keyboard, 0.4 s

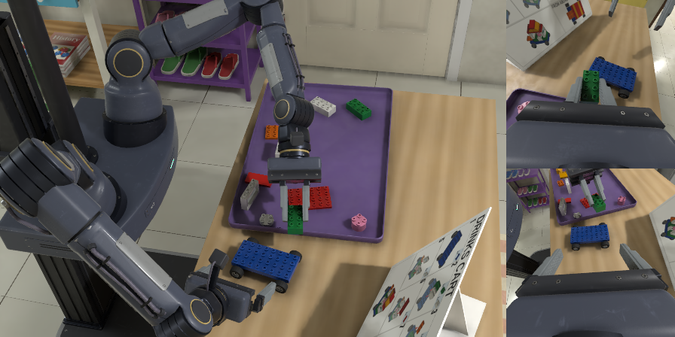R -91 973 688, 33 57 75, 92 0 -40, 110. L 17 1008 866, -4 55 -84, -100 0 5, 31. Base. Camera 1093, -5 71 71, 100 7 0

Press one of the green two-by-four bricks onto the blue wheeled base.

L> a36 f7 s50 e16 x31
